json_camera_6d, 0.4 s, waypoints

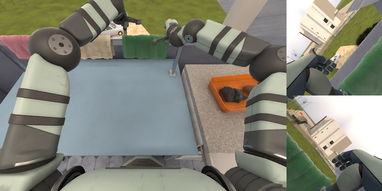R 120 -318 619, 0 -3 100, 1 -100 -3, 63, tips 13 2 105, 18 77 105, 3 77 105, -11 77 102. L -88 -338 619, 0 34 94, -1 94 -34, 62, tips 12 -2 105, 18 -77 105, 3 -77 105, -11 -78 102. Base. Head 0 57. Camera 1477, 0 -54 -84
{"right": {"position": [0.120, -0.318, 0.619], "rotation": [-1.000, -0.014, 0.003, 0.014, -1.000, -0.025], "gripper": 0.063, "thumb": [0.013, 0.002, 0.105], "index": [0.018, 0.077, 0.105], "middle": [0.003, 0.077, 0.105], "ring": [-0.011, 0.077, 0.102]}, "left": {"position": [-0.088, -0.338, 0.619], "rotation": [1.000, 0.007, -0.002, -0.008, 0.941, -0.338], "gripper": 0.062, "thumb": [0.012, -0.002, 0.105], "index": [0.018, -0.077, 0.105], "middle": [0.003, -0.077, 0.105], "ring": [-0.011, -0.078, 0.102]}, "base": [0.000, 0.000, 0.000], "head": [0.000, 1.000]}

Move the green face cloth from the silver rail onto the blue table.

{"right": {"position": [0.120, -0.320, 0.670], "rotation": [-1.000, -0.012, 0.003, 0.012, -1.000, -0.025], "gripper": 0.066, "thumb": [0.013, 0.000, 0.105], "index": [0.018, 0.079, 0.105], "middle": [0.003, 0.078, 0.105], "ring": [-0.011, 0.078, 0.102]}, "left": {"position": [-0.088, -0.322, 0.671], "rotation": [1.000, 0.008, -0.002, -0.008, 0.941, -0.338], "gripper": 0.066, "thumb": [0.012, 0.000, 0.104], "index": [0.018, -0.078, 0.105], "middle": [0.003, -0.079, 0.105], "ring": [-0.011, -0.079, 0.102]}, "base": [0.000, 0.000, 0.000], "head": [-0.001, 1.000]}
